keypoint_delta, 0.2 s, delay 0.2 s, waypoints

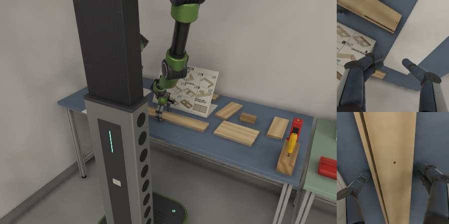R -34 889 1497, 0 100 0, -49 -1 -87, 104, tips 0 -61 145, 12 60 147, -12 60 147. L -228 675 1670, 5 99 14, -99 3 15, 40, tips 0 29 145, 12 -28 146, -12 -28 146. Base. Camera 905, 0 50 86, 100 1 0

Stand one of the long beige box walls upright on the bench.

R499500500498500491507502510t500505500i500496500m500496500 L501500499493500502502501501t500500500i500500500m500500500 B500500500
